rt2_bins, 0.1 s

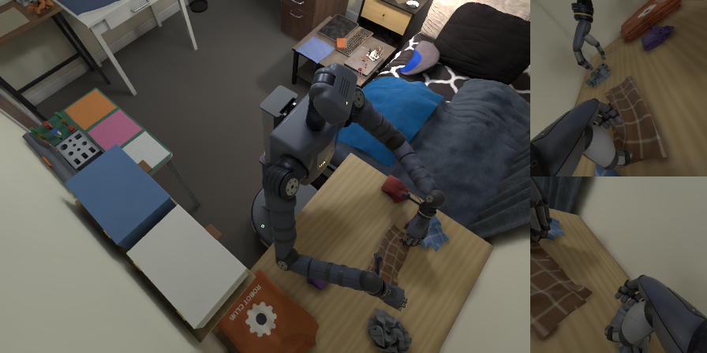R 611 -234 98, 10 3 -99, 94 34 10, 50, tips 15 14 124, 21 79 125, 4 79 125, -13 80 122, -27 82 109. L 565 47 50, 1 -3 -100, -22 98 -3, 50, tips 15 -14 124, 21 -79 125, 4 -80 125, -12 -81 122, -27 -83 109. Base. Camera 301 -566 1310, -29 33 -90, 79 62 -3

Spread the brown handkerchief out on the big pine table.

0 128 128 128 128 128 128 122 128 128 128 128 128 128 128 128 128 128 128 128 128 128 128 127 128 121 128 128 121 117 128 128 128 128 128 128 128 128 128 128 128 128 128 128 128 128 128 128
